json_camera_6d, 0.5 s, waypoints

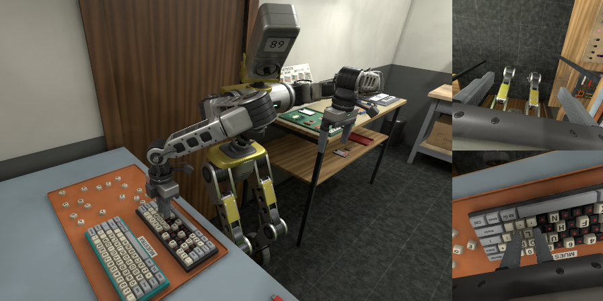R -192 188 834, -4 88 47, 68 37 -63, 22. L 342 -21 861, -4 88 47, -82 24 -52, 110. Base. Camera 619, 4 -88 -47
{"right": {"position": [-0.192, 0.188, 0.834], "rotation": [0.734, -0.291, 0.613, 0.677, 0.373, -0.634], "gripper": 0.022}, "left": {"position": [0.342, -0.021, 0.861], "rotation": [0.574, 0.410, -0.709, -0.817, 0.242, -0.523], "gripper": 0.110}, "base": [0.000, 0.000, 0.000]}

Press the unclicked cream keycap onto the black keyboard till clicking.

{"right": {"position": [-0.192, 0.190, 0.834], "rotation": [0.734, -0.291, 0.614, 0.678, 0.372, -0.634], "gripper": 0.000}, "left": {"position": [0.342, -0.021, 0.861], "rotation": [0.574, 0.410, -0.709, -0.817, 0.242, -0.523], "gripper": 0.110}, "base": [0.000, 0.000, 0.000]}
